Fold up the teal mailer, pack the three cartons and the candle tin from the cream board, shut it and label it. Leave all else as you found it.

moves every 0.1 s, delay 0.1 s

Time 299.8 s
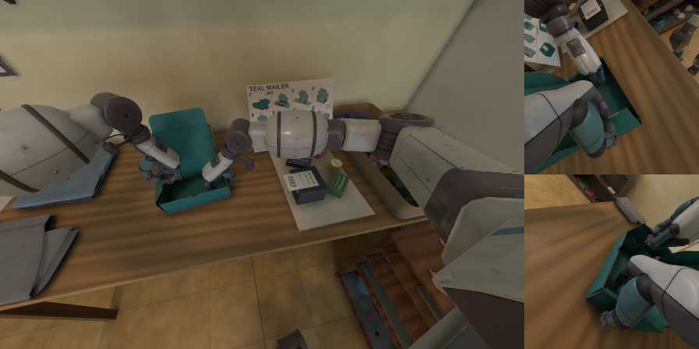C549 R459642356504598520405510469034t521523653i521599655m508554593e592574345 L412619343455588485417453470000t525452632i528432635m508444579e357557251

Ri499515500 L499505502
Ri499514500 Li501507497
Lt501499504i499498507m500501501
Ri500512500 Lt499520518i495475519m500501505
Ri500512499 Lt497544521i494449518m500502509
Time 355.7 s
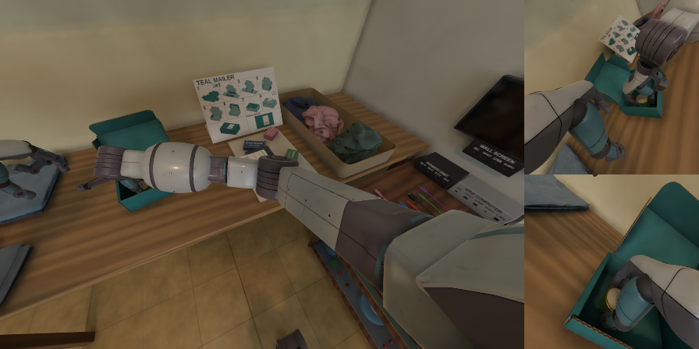C550 R380642352500600500445500584050t521521654i530591655m506592655e511598329 L347597327495600507468506405050t521490653i521394655m509446593e340548186

Rt500495500i500506500m500505500
Rt500493500i500509500m500508500
Rt500495500
Ri500504500
hold
Rm500501499
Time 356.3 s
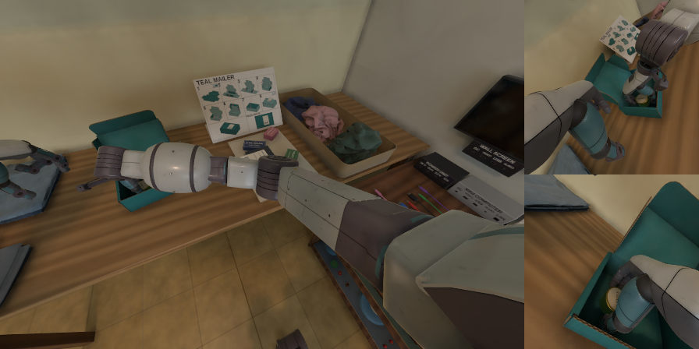C550 R380642352500600500445500584065t521515654i530601655m506600655e511598329 L347597327495600507468506405050t521490653i521394655m509446593e340548186

hold
R500499500
Rm500501500
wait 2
R500499500
R500489500
R500471500
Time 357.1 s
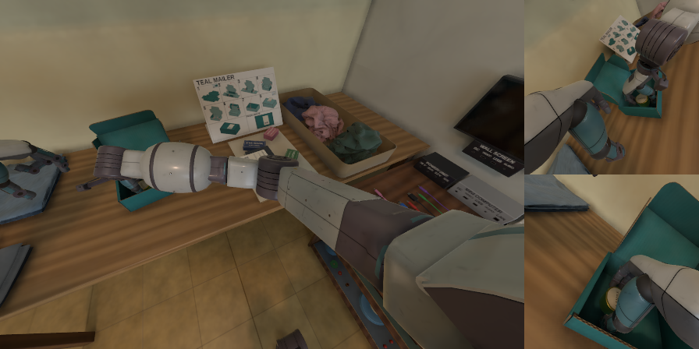C550 R380642352500600500445500584066t521515653i530601655m506601654e511598329 L347597327495600507468506405050t521490653i521394655m509446593e340548186

R500456500e496480510
R500451500e495476511
R509458502500501499500
R526470506499504499500
R543483510499507500500
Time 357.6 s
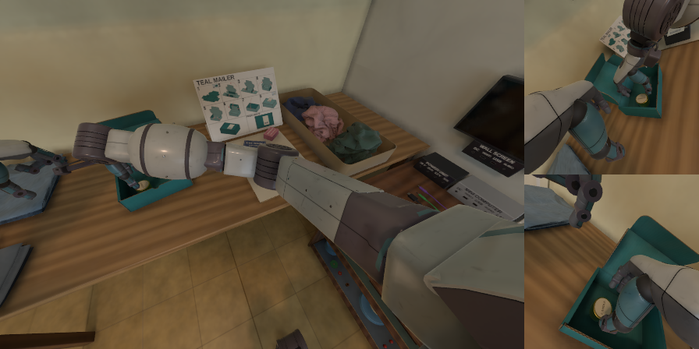C550 R382622352500600501446499584066t521515654i530601655m506601654e512590335 L347597327496600507468506405050t521490653i521394655m509446593e340548186

R553488514500508500500e542504514
R557492514500509499500e545503513
R558493514500509499500e546503512
R557494515499509499500e545504509
R556494518499509499500e544502508
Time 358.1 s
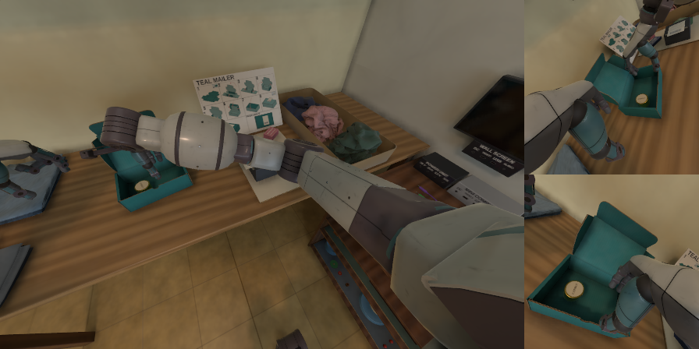C550 R406616358499600501457499590066t521515654i530601655m506601654e530592339 L347597327495600507468506405050t521490653i521394655m509446593e340548186

R554495523499509499500t500497500i500504500m500504500e542499506
R552498528500509499500t500493500i500507500m500507500e541499505
R550499532500509499500t500492500i500508500m500507500e539498503
R548500535499509499500e537497503
R546499538499509499500e536494502
